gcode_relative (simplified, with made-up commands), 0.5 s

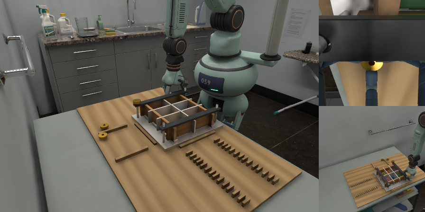R 306 -57 22, 1 -2 -100, 71 -70 3, 24, tips 0 -21 132, 17 9 132, -18 10 132. Base. Camera 975 500 446, -64 -61 -46, -69 73 -1

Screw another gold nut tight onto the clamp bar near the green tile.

G91 G1 X-0.7 Y5.5 Z63.3 A0.4 B0.0 C20.6 S9.5
M100 (thumb) 0.0 1.1 -0.7
M100 (index) -1.5 0.1 -1.1
M100 (middle) 1.4 -1.0 -0.4
